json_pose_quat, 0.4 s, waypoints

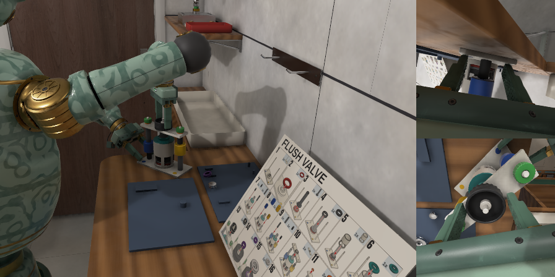R 486 -219 166, 0 0 -100, 58 82 0, 66. L 494 -135 22, -9 -86 -51, 99 -10 0, 55. Base. Camera -426 -845 594, 82 41 -40, 46 -89 3
{"right": {"position": [0.486, -0.219, 0.166], "rotation": [0.001, -0.303, -0.953, 0.000], "gripper": 0.066}, "left": {"position": [0.494, -0.135, 0.022], "rotation": [0.333, 0.645, 0.582, -0.368], "gripper": 0.055}, "base": [0.000, 0.000, 0.000]}

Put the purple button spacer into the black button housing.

{"right": {"position": [0.487, -0.236, 0.194], "rotation": [0.010, -0.200, -0.980, 0.006]}, "left": {"position": [0.494, -0.133, 0.011], "rotation": [0.325, 0.649, 0.586, -0.360]}}
